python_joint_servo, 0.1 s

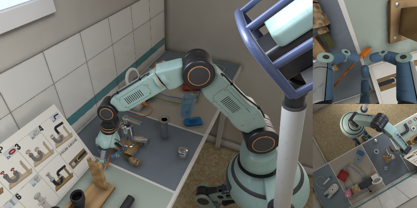R joints -9 25 88 7 47 -25, 551 116 46, 14 14 -98, 86 48 19, 24, tips 0 -20 132, 17 10 133, -17 10 133. Torso joints 147. Base. Camera 198 724 855, 17 -77 -62, -98 -19 -3
arm.servo_j([-0.153, 0.430, 1.535, 0.123, 0.820, -0.444])
arm.gripper.move(0.024)
arm.move_thumb(0.000, -0.020, 0.132)
arm.move_index(0.017, 0.010, 0.133)
arm.move_middle(-0.017, 0.010, 0.133)
torso.move(0.147)
base.move(0.000, 0.000, 0.000)

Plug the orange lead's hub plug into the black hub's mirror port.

arm.servo_j([-0.104, 0.489, 1.470, 0.292, 0.902, -0.529])
arm.gripper.move(0.025)
arm.move_thumb(0.000, -0.021, 0.132)
arm.move_index(0.018, 0.010, 0.133)
arm.move_middle(-0.018, 0.010, 0.133)
